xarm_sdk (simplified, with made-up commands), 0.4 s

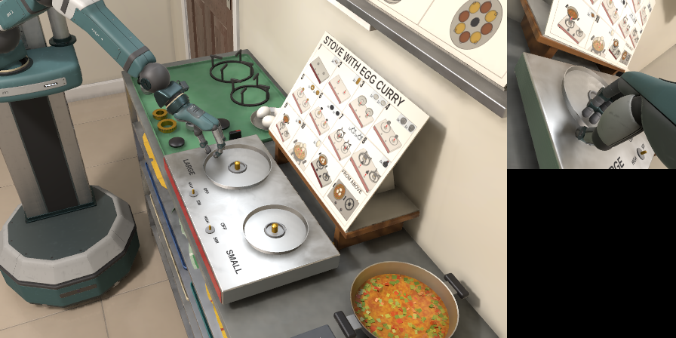R 643 470 83, 16 13 -98, 78 60 21, 16, tips 15 31 124, 21 62 125, 4 62 125. Base. Camera 1669 165 887, -72 29 -63, 38 93 0
arm.set_servo_cartesian([643.0, 470.0, 82.9, 167.9, -0.2, 127.5])
arm.set_gripper_position(140)
arm.move_thumb(15.4, 31.2, 123.8)
arm.move_index(20.9, 62.3, 125.1)
arm.move_middle(4.4, 61.8, 125.3)
base.move(0.0, 0.0, 0.0)

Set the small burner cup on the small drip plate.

arm.set_servo_cartesian([638.0, 468.9, 106.6, 167.9, -0.2, 127.5])
arm.set_gripper_position(147)
arm.move_thumb(14.9, 31.2, 124.4)
arm.move_index(20.9, 61.7, 124.9)
arm.move_middle(4.5, 61.7, 124.5)
base.move(-0.1, 0.0, 0.0)
